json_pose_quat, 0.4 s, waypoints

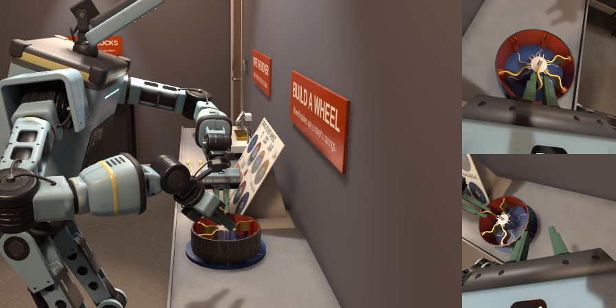R 470 -331 156, 54 44 -72, 63 -78 -1, 39. L 463 -118 100, 8 -65 -75, -99 -16 3, 12. Camera 496 -1443 630, -1 96 -27, 100 1 0
{"right": {"position": [0.470, -0.331, 0.156], "rotation": [0.129, -0.873, -0.309, -0.354], "gripper": 0.039}, "left": {"position": [0.463, -0.118, 0.100], "rotation": [0.239, 0.716, -0.603, 0.256], "gripper": 0.012}}

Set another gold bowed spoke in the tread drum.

{"right": {"position": [0.470, -0.332, 0.156], "rotation": [0.128, -0.874, -0.310, -0.351]}, "left": {"position": [0.462, -0.117, 0.098], "rotation": [0.226, 0.732, -0.585, 0.267], "gripper": 0.000}}
